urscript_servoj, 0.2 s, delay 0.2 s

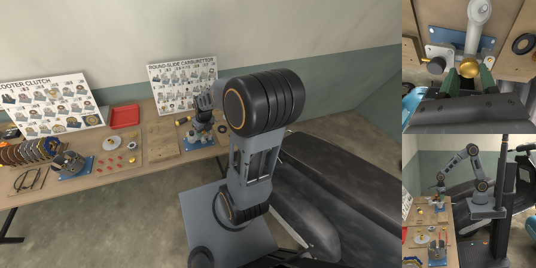R joints -2 10 125 0 44 -17, 414 11 94, 1 0 -100, 32 -95 0, 42. Torso joints 459. Base. Head -17 54. Camera 8 144 650, 57 -17 -80, -29 -96 0
servoj([-0.0318, 0.1802, 2.1861, 0.0033, 0.7656, -0.2978])
rq_move(141)
set_torso([0.459])
set_base([0.000, 0.000, 0.0000])
set_head([-0.2950, 0.9346])

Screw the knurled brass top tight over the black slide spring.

servoj([-0.0314, 0.2096, 2.1441, 0.0047, 0.7823, -0.2966])
rq_move(142)
set_base([0.000, 0.000, 0.0003])
